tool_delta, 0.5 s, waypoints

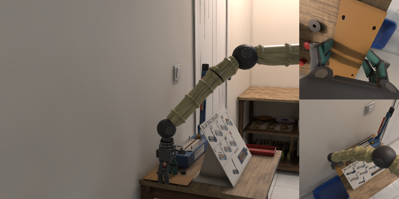R 61 678 1580, 0 100 1, -43 1 -90, 92. Base. Camera 691, -1 19 98, 100 3 0

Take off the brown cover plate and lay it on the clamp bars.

R500500500500500500515
